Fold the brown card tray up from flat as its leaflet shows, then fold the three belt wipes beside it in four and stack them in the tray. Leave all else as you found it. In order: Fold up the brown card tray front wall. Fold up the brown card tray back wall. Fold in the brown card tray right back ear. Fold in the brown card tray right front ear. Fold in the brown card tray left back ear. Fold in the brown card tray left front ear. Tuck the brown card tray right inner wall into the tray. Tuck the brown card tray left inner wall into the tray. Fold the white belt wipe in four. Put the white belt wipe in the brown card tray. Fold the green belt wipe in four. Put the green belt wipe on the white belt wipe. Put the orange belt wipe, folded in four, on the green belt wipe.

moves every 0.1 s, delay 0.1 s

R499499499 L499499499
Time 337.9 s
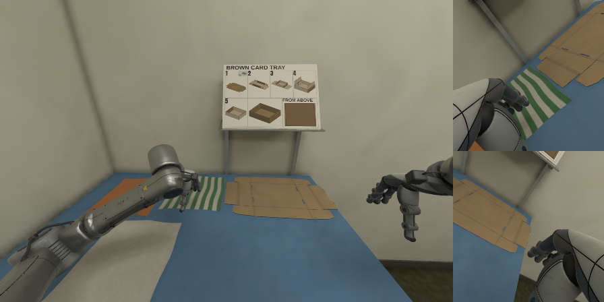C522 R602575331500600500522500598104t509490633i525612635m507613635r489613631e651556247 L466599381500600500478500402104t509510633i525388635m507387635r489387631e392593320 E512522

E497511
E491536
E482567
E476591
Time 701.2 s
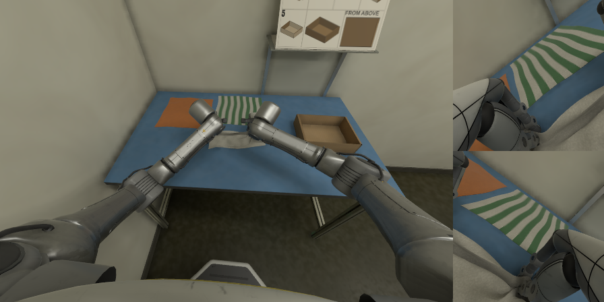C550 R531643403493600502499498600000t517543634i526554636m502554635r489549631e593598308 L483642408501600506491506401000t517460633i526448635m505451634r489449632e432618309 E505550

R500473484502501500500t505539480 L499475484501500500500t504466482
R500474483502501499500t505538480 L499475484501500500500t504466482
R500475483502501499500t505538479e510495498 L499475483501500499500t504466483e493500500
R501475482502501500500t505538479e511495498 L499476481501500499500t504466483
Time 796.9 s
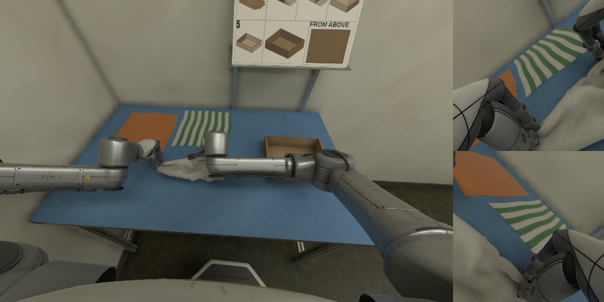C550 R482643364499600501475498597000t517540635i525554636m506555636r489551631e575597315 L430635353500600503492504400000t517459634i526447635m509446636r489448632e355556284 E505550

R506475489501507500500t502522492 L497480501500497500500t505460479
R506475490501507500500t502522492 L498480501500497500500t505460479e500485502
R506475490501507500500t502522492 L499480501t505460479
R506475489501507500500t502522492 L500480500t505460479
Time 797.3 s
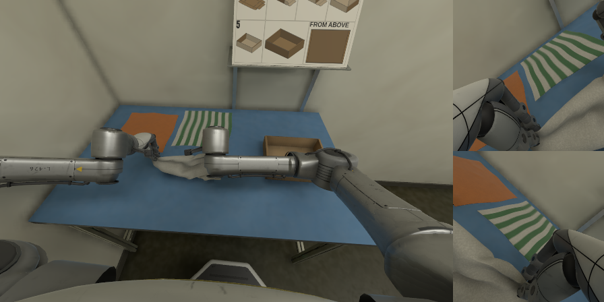C550 R484632360499600503486497599000t517540635i525554636m506555636r489551631e575596316 L429627354500600503496503400000t517459634i526447635m509446636r489448632e354550284 E505550

R506475488501506500500t502522492e498492505 L502480499500501501500t505460479
R506475488500505499500t502522492 L503480498501501501500t505460479
R506475489500504499500t502522492 L505480498501502500500t505460479
R505475488500504500500t502522492 L504480497t505460479
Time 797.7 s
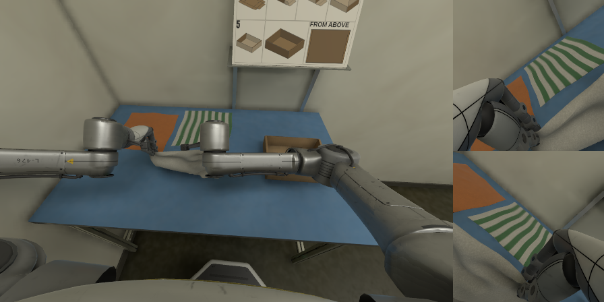C550 R486622355499600504493496600000t517540635i525554636m506555636r489551631e575593317 L430619354500600504494504400000t517459634i526447635m509446636r489448632e354545283 E505550

R506475488500504500500t502522492 L504480497500501500500t505460479
R506475488500504499500t502522492 L505480497500501500500t505460479
R506475488500504499500t502522492e497483509 L505480498501502500500t505460479
R505476489501504499500t502522492e500476512 L505481498t505460479e501486501
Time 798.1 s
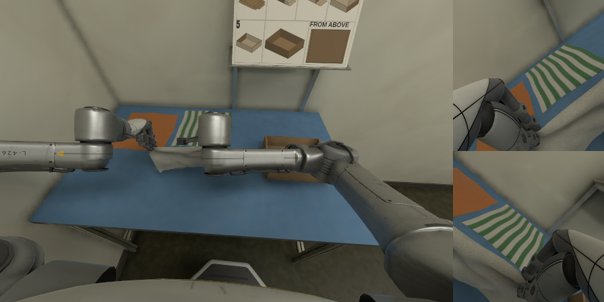C550 R489612351499600505500495600000t517540635i525554636m506555636r489551631e574589319 L432610354500600505492505400000t517459634i526447635m509446636r489448632e354540282 E505550

R505482491500503499500t502522492e500479510 L507487498500502500500t505460479e506475507
R503488494500502500500t502522492e500486506 L506491499t505460479e509463510
R503491497500502500500t502522492e500490504 L501492499500500500500t505460479e510459507
R502495497t502522492e500494503 L498494498t505460479e507473502
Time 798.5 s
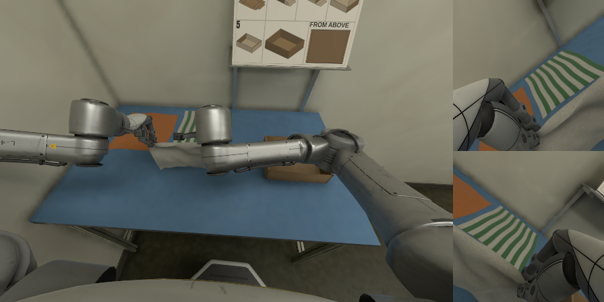C550 R490606348500600506503494600000t517540635i525554636m506555636r489551631e574583322 L433607353501600505491505401000t517459634i526447635m509446636r489448632e357527285 E505550

Rt502522492 Lt505460479
Rt502522492 Lt505460479
Rt502522492 Lt505460479
Rt502522492 Lt505460479
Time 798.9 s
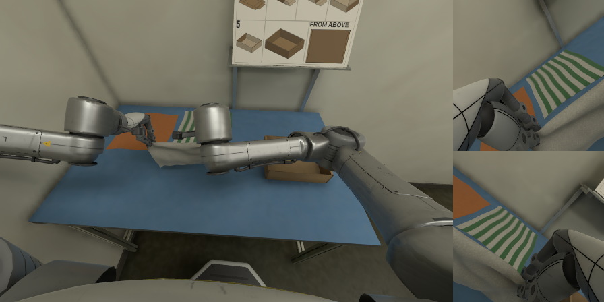C550 R490606348500600505504495600000t517540635i525554636m506555636r489551631e574582323 L433606353501600505491505401000t517459634i526447635m509446636r489448632e357524284 E505550

R502499499t502522492i497487495 Lt505460479
Rt502522492 Lt505460479
Rt502522492 Lt505460479
Rt502522492 Lt505460479
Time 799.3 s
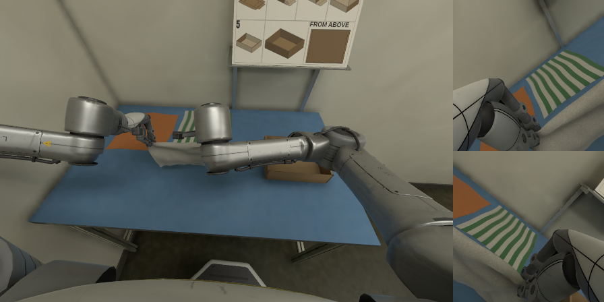C550 R490606348500600505504495600000t517541635i525554636m506555636r489551631e574582323 L433606353501600505491505401000t517459634i526447635m509446636r489448632e357524284 E505550

Rt502522492 Lt505460479
Rt502522492 Lt505460479
Rt502522492 Lt505460479
Rt502522492m500493497 Lt505460479
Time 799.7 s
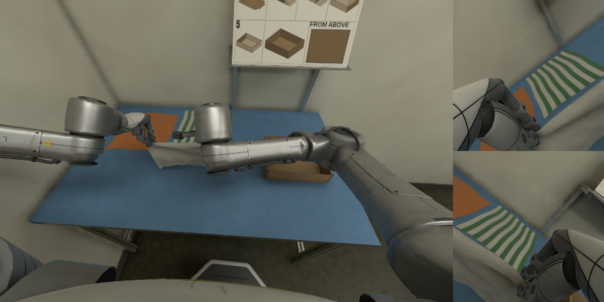C550 R490606348500600505504495600000t517541635i525554636m506555636r489551631e574582323 L432606353501600505491505401000t517459634i526447635m509446636r489448632e357524284 E505550

Rt502522492 Lt505460479
Rt502522492 Lt505460479
Rt502522491 Lt505460479
Rt502522491 Lt505460479
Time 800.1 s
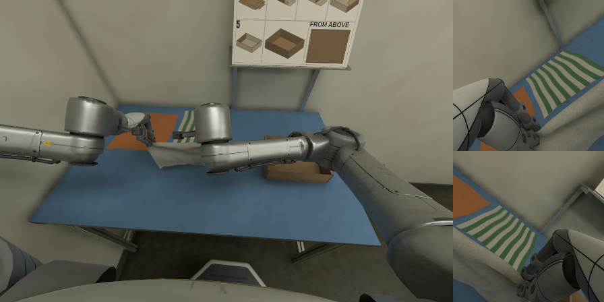C550 R490606348500600505504495600000t517541635i525554636m507555636r489551631e574582323 L433606353501600505491505401000t517459634i526447635m509446636r489448632e357524284 E505550

Rt502522491 Lt505460479
Rt502522491 Lt505460479
Rt502522491 Lt505460479
Rt502522491 Lt505460479
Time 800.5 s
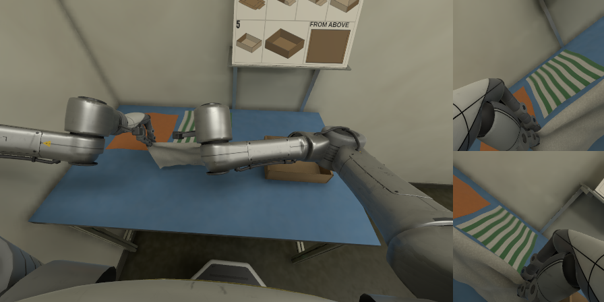C550 R490606348500600505504495600000t517541635i525554636m507555636r489551631e574582323 L433606353501600505491505401000t517459634i526447635m509446636r489448632e357524284 E505550

Rt502522491 Lt505460479
Rt502522492 Lt505460479
Rt502522492 Lt505460479
Rt502522492 Lt505460479
Rt502522491 Lt505460479
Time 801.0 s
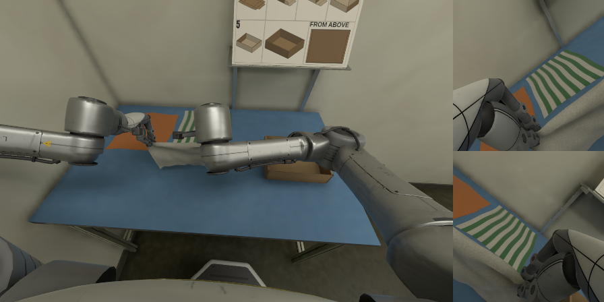C550 R490606348500600505504495600000t517541635i525554636m507555636r489551631e574582323 L433606353501600505491505401000t517459634i526447635m509446636r489448632e357524284 E505550

Rt502522491 Lt505460479
Rt502522491 Lt505460479 B492498500
Rt502522492 Lt505460479 B477496500
Rt502522492 Lt505460479 B463494500
Rt502522492 Lt505460479 B457493500
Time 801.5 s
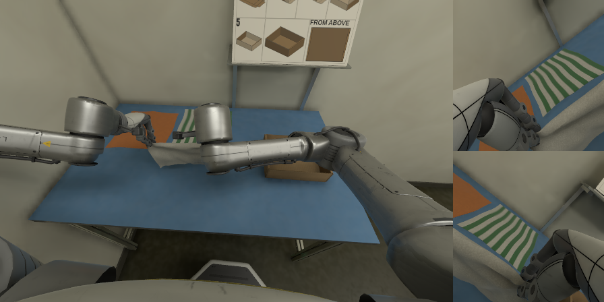C550 R490606347500600505504495600000t517541635i525554636m507555636r489551631e574582318 L433606352501600504491504400000t517459634i526447635m509446636r489448632e357523279 E505550

Rt502522491 Lt505460479 B461493500
Rt502522491 L501500501t505460479 B474495500
Rt502522491 L501503506t505460479
Rt502522492 Lt505460479
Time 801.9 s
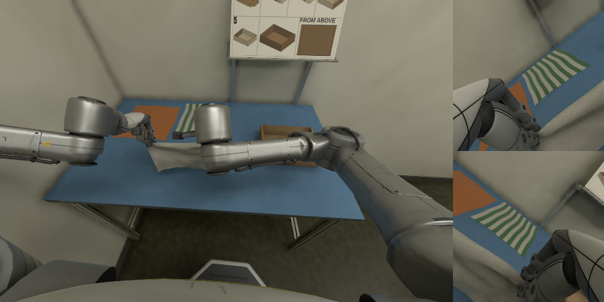C549 R490605349500600506504494600000t517541635i525554636m507555636r489551631e574582326 L432605354501600506491506401000t517459634i526447635m509446636r489448632e357524288 E505550

Rt502522492 Lt505460479
Rt502522492 Lt505460479
Rt502522491 Lt505460479
Rt502522491 Lt505460479
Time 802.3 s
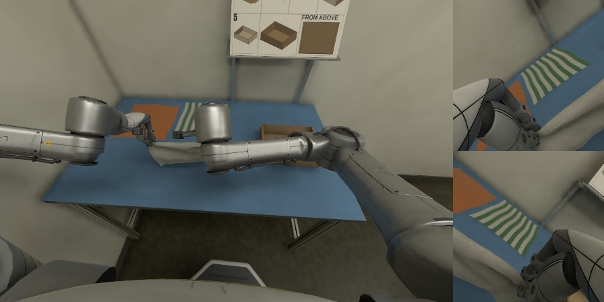C550 R490606348500600505504495600000t517541635i525554636m507555636r489551631e574582322 L433606353501600505491505401000t517459634i526447635m509446636r489448632e357524283 E505550

Rt502522491 Lt505460479
Rt502522492 Lt505460479
Rt502522492 Lt505460479
Rt502522492 Lt505460479
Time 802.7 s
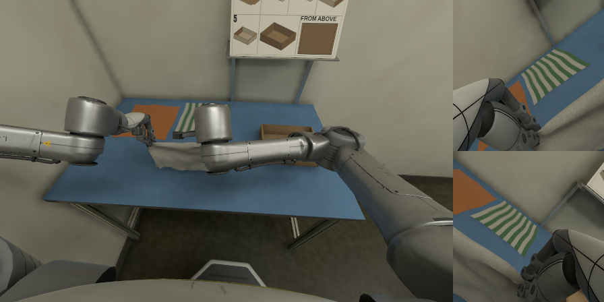C550 R490606348500600505504495600000t517541635i525554636m507555636r489551631e574582323 L433606353501600505491505401000t517459634i526447635m509446636r489448632e357524284 E505550

Rt502522491 Lt505460479
Rt502522491 Lt505460479
R502501499t502522491 L502501499t505460479
R505506501t502522492e506497500 L505505500t505460479
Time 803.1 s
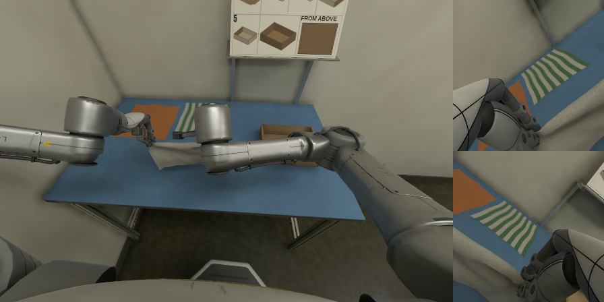C550 R490606348500600505504495600000t517541635i525554636m507555636r489551631e574582323 L433606353501600505491505401000t517459634i526447635m509446636r489448632e357524285 E505550

R508510502500501500500t502522492e511492501 L509509502t505460479
R510513504t502522492e514490501 L512513505t505460479
R510516508500501500500t502522491e515486502 L511516508t505460479
R509516512t502522491e513487502 L509516511t505460479
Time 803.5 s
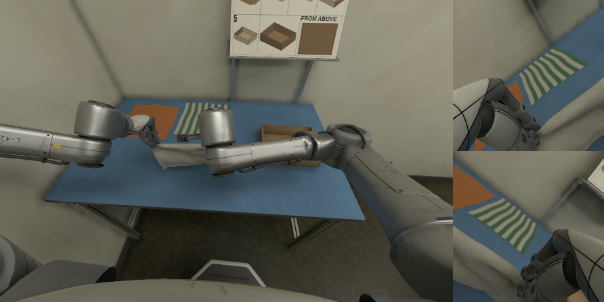C550 R493611350501600505505495600000t517541635i525554636m507555636r489551631e580578323 L436611355501600505491505401000t517459634i526447635m509446636r489448632e360528292 E505550

R507513514t502522491e509495500 L506515513t505460479
R505513515t502522492e507502498 L505513515501500500500t505460479
R504513515t502522492e506504497 L504512516t505460479
R505513516t502522492e504504497 L504513516t505460479
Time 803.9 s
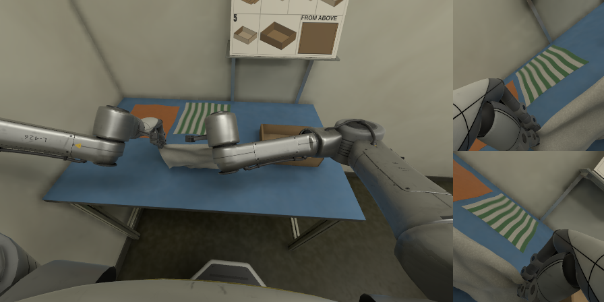C550 R495617356501600505505495600000t517541635i525554636m507555636r489551631e583577323 L438617361501600505491505401000t517459634i526447635m509446636r489448632e363532298 E505550

R505513516t502522491e503503498 L504513516t505460479
R504513516t502522491 L505513516t505460479
R504513516t502522491 L505513516t505460479
R504513515t502522492 L504513515t505460479
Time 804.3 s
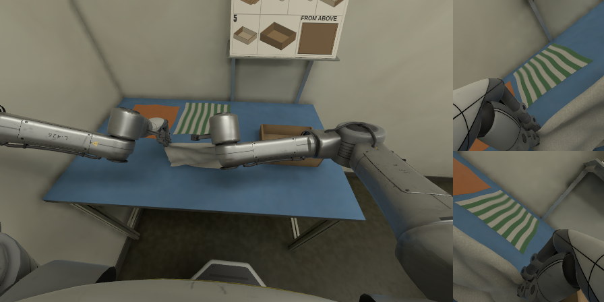C550 R497623364501600505505495600000t517541635i525554636m507555636r489551631e584578322 L440624369501600505491505401000t517459634i526447635m509446636r489448632e367536304 E505550

R504514514t502522492e500512495 L503513515t505460479
R504515514t502522492 L503514514500500500500t505460479
R503515514t502522491 L503514514t505460479
R503516514500500501500t502522491 L503515514t505460479
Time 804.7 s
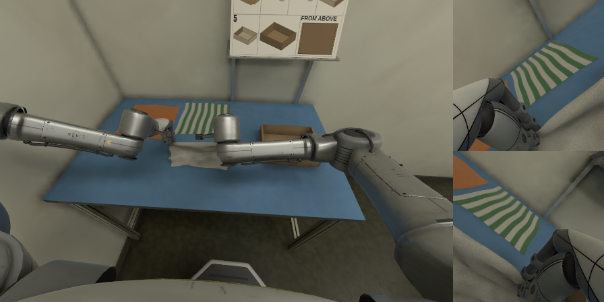C550 R498630371501600505505495600000t517541635i525554636m507555636r489551631e584582320 L441630376501600504491505400000t517459634i526447635m509446636r489448632e370541309 E505550

R503515514t502522491 L503515514t505460479
R504515515t502522492 L503515514500500500500t505460479
R503515515500500500500t502522492 L503515514t505460479e512508513
R503515514t502522492 L503515514t505460479e512510513
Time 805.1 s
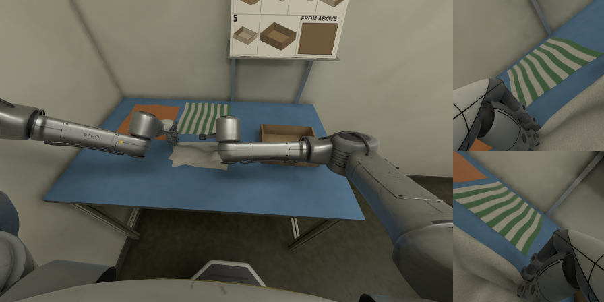C550 R499638377500600504505496600000t517541635i525554636m507555636r489551631e582585319 L442637382501600504491504400000t517459634i526447635m509446636r489448632e374545313 E505550

R503514514t502522491 L503514515500500501500t505460479
R503513515t502522491 L503513515t505460479
R503511514t502522491e493500501 L502511514t505460479
R502508511t502522492 L502508511t505460479
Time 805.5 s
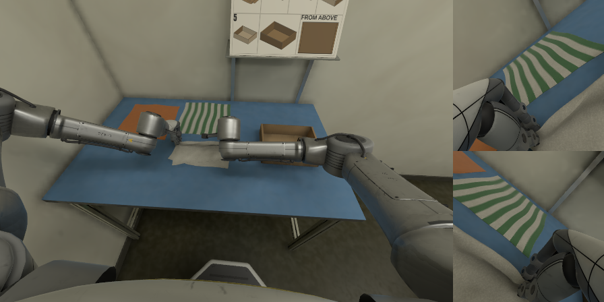C550 R500644384501600504505496600000t517541635i525554636m507555636r489551631e580586319 L443643389500600503491503400000t517459634i526447635m509446636r489448632e379549317 E505550

R502504507t502522492 L501506506t505460479
Rt502522492 Lt505460479
Rt502522491 L500500500t505460479
Rt502522491 Lt505460479
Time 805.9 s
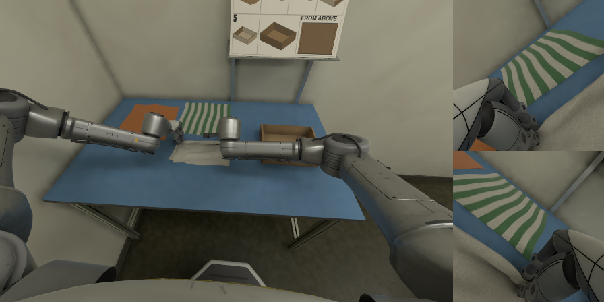C550 R500646387501600504505496600000t517541635i525554636m507555636r489551631e579586319 L443646392500600503491503400000t517458634i526447635m509446636r489448632e380550318 E505550

Rt502522491 Lt505460479
Rt502522492 L500499499t505460479
Rt502522492r500501500 Lt505460479i493523488
Rt501512495i499496498m499502498r500508501 Lt503473487i496512494m498504496r500492501
R500499499t498491500i501516502m499513500r500523502 Lt498501498i500488501m499485501r500477502
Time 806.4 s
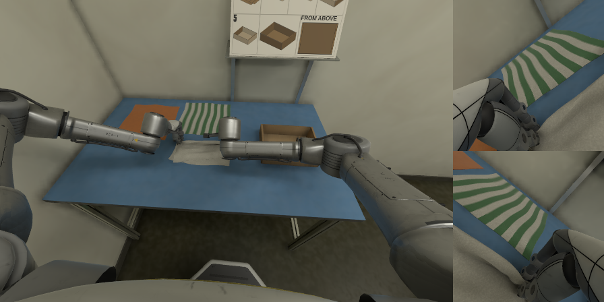C550 R500646387500600504505496600000t517541634i525554636m507556636r489553632e579586320 L443646392500600504491504400000t517458634i526446636m509445636r489447632e380550318 E505550

Rt496475500i502531500m499531500r500530501 Lt496525500i502469501m500469501r500470500
Rt495470500i500528500r500528499 Lt495532500i500471500m499469500r500472498
R501499499t497480499i498520498m500518499 Li498479499m498482499r500484498
Rt499493499i498508499m500507499 Lt498510500i498491499m498493499
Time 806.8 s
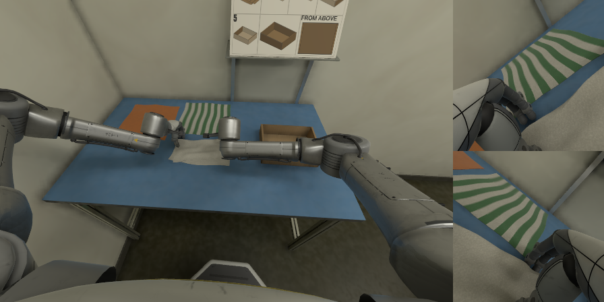C550 R500646387500600504505496600055t513514634i526585636m506586635r489587632e579586319 L443646392500600504491504400055t513485634i526415636m507413636r489413631e380550318 E505550

Rm500503500 Lr500498500
hold
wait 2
L501499500
R501499500 L501499501
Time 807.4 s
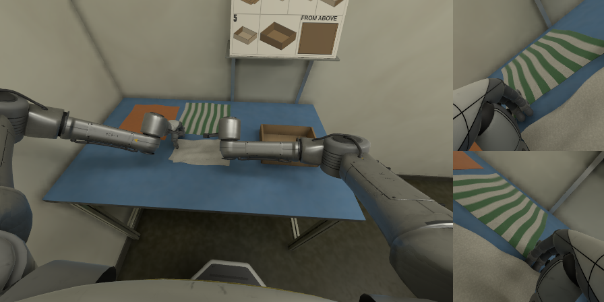C550 R500646387500600504505496600059t512513634i525588635m506589635r489589632e579586319 L443646392500600504491504400060t512487634i525412636m506411636r489411631e380550318 E505550

L501499501
R501499500 L501498501
R501498500 L501498502
R500497501 L501498502
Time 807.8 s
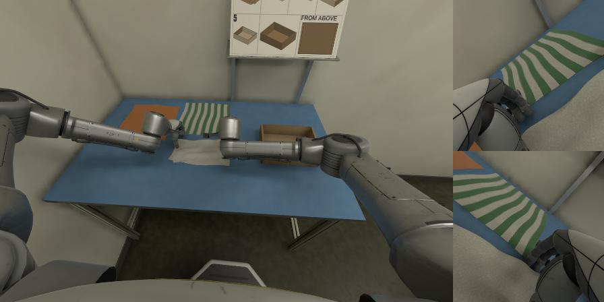C550 R500646387500600504505496600059t512513634i525588635m506589635r489589632e579586319 L443646393500600504491504400060t512487634i525412636m506411636r489411631e380550319 E505550

R501497501 L501497502
R501496500 L501495502
R501493499 L501494500
R501491499 L501492499
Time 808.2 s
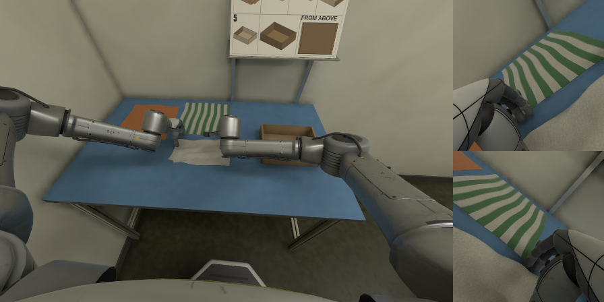C550 R500644388500600504505496600059t512513634i525588635m506589635r489589632e579585320 L443644394500600504491504400060t512487634i525411636m506411636r489411631e380550319 E505550

R501489498 L501491497
R501488497 L501489495
R504488495 L501489491
R507488494 L503489488
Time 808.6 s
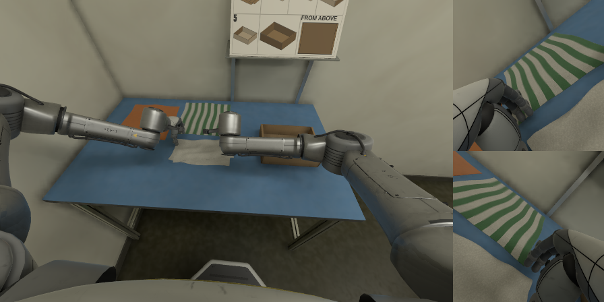C550 R501640387500600504505496600059t512513634i525588635m506589635r489589632e581583320 L443641392500600504491504400060t512487634i525411636m506411636r489411631e379547318 E505550

R508490492 L504491486
R507492491 L503493485
R505495491 L501495484e496495497
R502497491e503498500 L501497483
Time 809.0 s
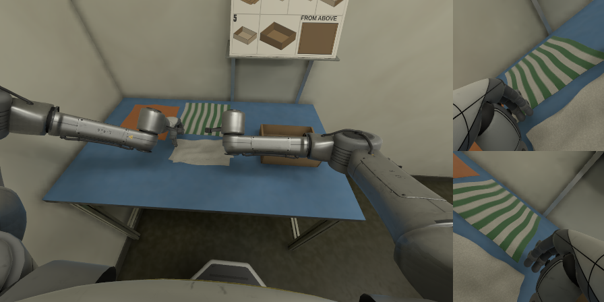C550 R504636384500600504505496600059t512513634i525588635m506589635r489589632e584583320 L444638386500600504491504400060t512487634i525411636m506411636r489411631e377545316 E505550

R500499492e500498501 L500499485
R500500493 L499500487
L500500492
R500499498
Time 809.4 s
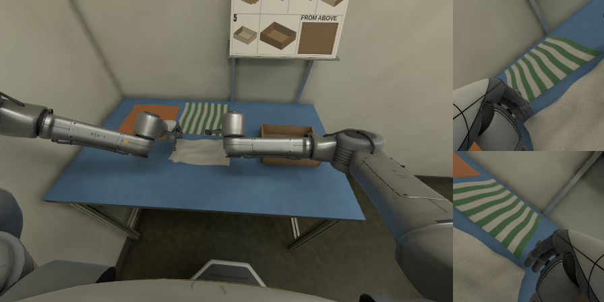C550 R503636381500600504505496600059t512513634i525588635m506589635r489589632e585582320 L444638381500600504491504400060t512487634i525411636m506411636r489411631e375545314 E505550

L501499499
hold
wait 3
R500499498 L501498498
hold
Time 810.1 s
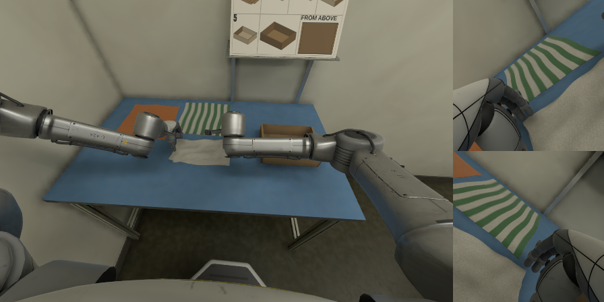C550 R503636381500600504505496600059t512513634i525588635m506589635r489589632e585582320 L444638381500600504491504400060t512487634i525411636m506411636r489411631e375544314 E505550

hold
hold
R501500499502500500500 L502501498500499500500
R501501499504500500500 L503502497499498500500
R501503499506499500500 L504504496499497500500
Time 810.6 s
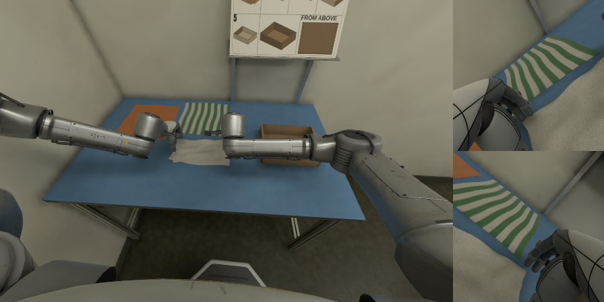C550 R503637381501600507505493600059t512513634i525588635m506589635r489589632e585583319 L444638381500600503493503400060t512487634i525411636m506411636r489411631e375545314 E505550

R501504499508499500500 L504505495499496500500
R502504499509499500500 L504506494499496500500
R501505499509498500500 L503507495499497500500
R501506499508498500500 L503507496
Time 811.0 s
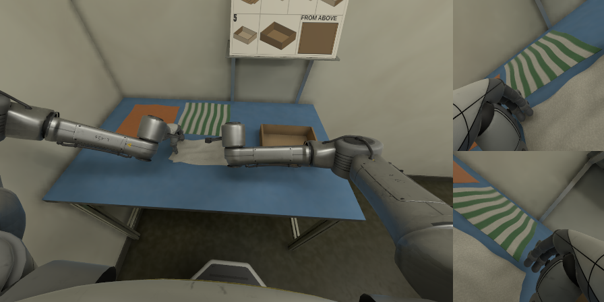C550 R503639382501598519503481598059t512513634i525588635m506589635r489589632e586587317 L446641379500600502498502400060t512487634i525411636m506411636r489411631e376547315 E505550

R501508499506499500500 L502507497
R501508499 L501506498
R500506499 L501505499
R500506499 L500505499
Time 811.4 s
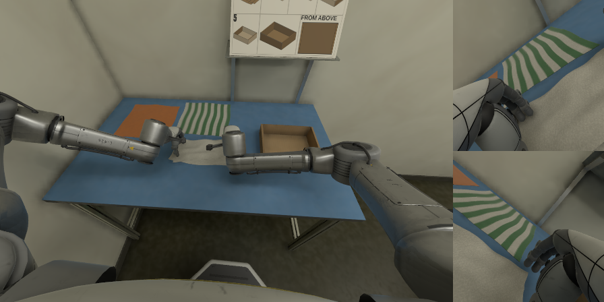C550 R503642382501597524502476597059t512513634i525588635m506589635r489589632e586590316 L446644378500600501498501400060t512487634i525411636m506411636r489411631e377550316 E505550

R501506499e499500500 L500505499
R501505499 L501504499
R501503499 L501503499
L501502499
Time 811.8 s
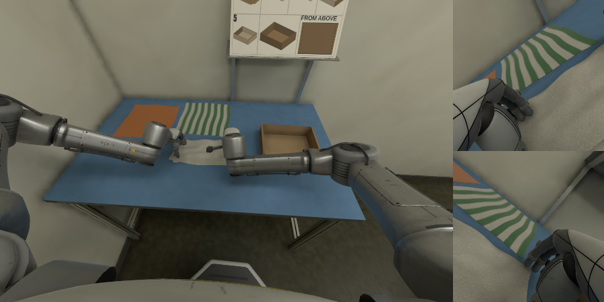C550 R503645382501597524502476597059t512513634i525588635m506589635r489589632e586590316 L446647379500600501498501400060t512487634i525411636m506411636r489411631e377552316 E505550

R501501499
hold
Rt500499501
Lm501500500
hold
Lt500499500
R500502498 L500500500
